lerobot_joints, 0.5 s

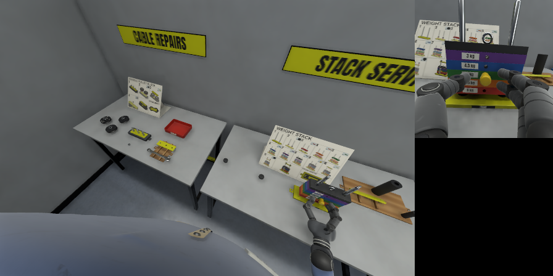R joints -2 59 -66 109 70 -8 130, 591 -423 87, 100 -4 -1, -4 -100 1, 57, tips 0 -40 177, 15 39 178, -15 39 178. Torso joints 890. Base. Camera 123 25 883, 59 29 -75, 43 -90 -1
{"j1.pos": -1.7, "j2.pos": 59.1, "j3.pos": -66.3, "j4.pos": 109.5, "j5.pos": 70.4, "j6.pos": -8.0, "j7.pos": 130.2, "grip.pos": 37, "thumb_x.pos": 0.0, "thumb_y.pos": -40.2, "thumb_z.pos": 176.8, "index_x.pos": 15.2, "index_y.pos": 38.7, "index_z.pos": 178.1, "middle_x.pos": -15.2, "middle_y.pos": 39.3, "middle_z.pos": 177.9, "t1.pos": 889.9, "forward.pos": 0.0, "left.pos": 0.0, "turn_left.pos": 0.0}

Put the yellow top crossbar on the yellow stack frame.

{"j1.pos": -4.9, "j2.pos": 60.0, "j3.pos": -65.9, "j4.pos": 111.1, "j5.pos": 71.9, "j6.pos": -6.8, "j7.pos": 129.2, "grip.pos": 38, "thumb_x.pos": 0.0, "thumb_y.pos": -40.6, "thumb_z.pos": 176.9, "index_x.pos": 15.2, "index_y.pos": 38.9, "index_z.pos": 178.2, "middle_x.pos": -15.2, "middle_y.pos": 40.1, "middle_z.pos": 177.8, "t1.pos": 889.8, "forward.pos": 0.0, "left.pos": 0.0, "turn_left.pos": 0.0}
